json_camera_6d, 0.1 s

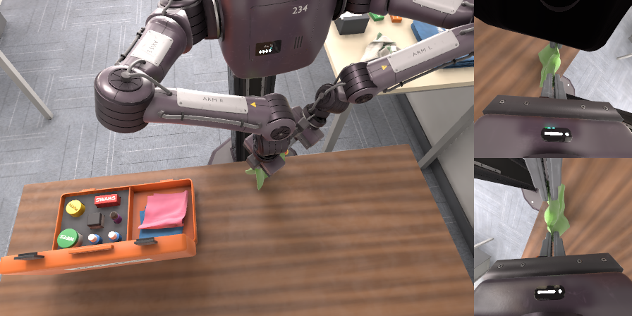R 62 15 908, -7 27 96, 61 77 -18, 3. L 126 -29 930, -54 57 63, -61 -77 18, 3. Base. Camera 939, -2 -51 -86
{"right": {"position": [0.062, 0.015, 0.908], "rotation": [0.790, -0.573, 0.217, 0.609, 0.773, -0.176], "gripper": 0.003}, "left": {"position": [0.126, -0.029, 0.930], "rotation": [-0.584, 0.285, -0.760, -0.609, -0.773, 0.178], "gripper": 0.003}, "base": [0.000, 0.000, 0.000]}

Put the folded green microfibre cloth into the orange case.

{"right": {"position": [0.045, -0.003, 0.921], "rotation": [0.867, -0.471, 0.161, 0.495, 0.852, -0.170], "gripper": 0.000}, "left": {"position": [0.118, -0.040, 0.939], "rotation": [-0.647, 0.235, -0.725, -0.498, -0.851, 0.169], "gripper": 0.001}, "base": [0.000, 0.000, 0.000]}
